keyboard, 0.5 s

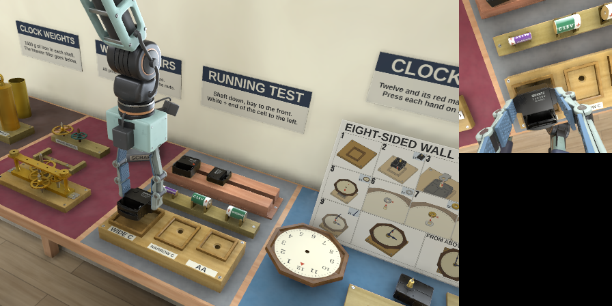R -141 483 624, 0 100 0, 90 0 -43, 67. Camera 575, 4 51 86, 100 -9 0

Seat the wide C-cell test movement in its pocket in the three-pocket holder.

> f7 w1 x5
